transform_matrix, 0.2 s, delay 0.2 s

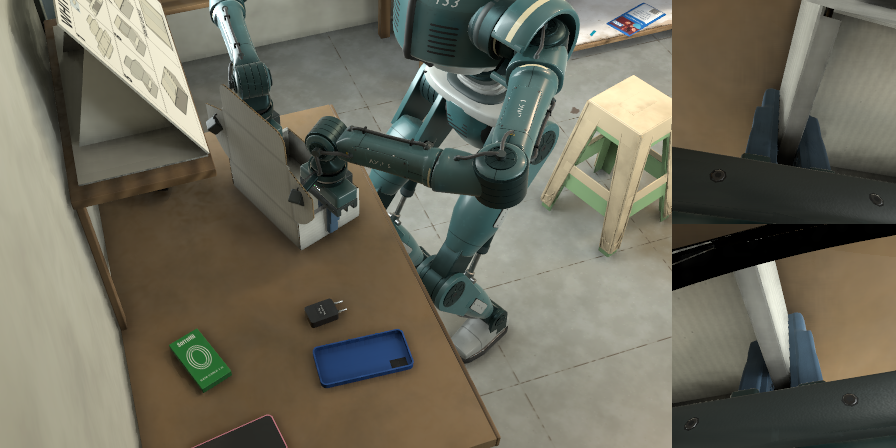R 457 -99 24, 0 -1 -100, -1 -100 1, 9. L 458 122 26, 2 0 -100, -1 -100 0, 10. Base. Camera 1095 976 1184, -41 -54 -74, -78 63 -3
right matrix: 1.000 -0.007 0.005 0.457 -0.007 -1.000 -0.007 -0.099 0.005 0.007 -1.000 0.024; gripper: 0.009
left matrix: 1.000 -0.011 0.022 0.458 -0.011 -1.000 -0.001 0.122 0.022 0.001 -1.000 0.026; gripper: 0.010
base: 0.000 0.000 0.000

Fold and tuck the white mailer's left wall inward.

right matrix: 1.000 -0.025 -0.004 0.454 -0.025 -1.000 -0.004 -0.097 -0.004 0.004 -1.000 0.022; gripper: 0.006
left matrix: 0.999 -0.039 0.014 0.461 -0.039 -0.999 0.002 0.122 0.014 -0.002 -1.000 0.025; gripper: 0.007
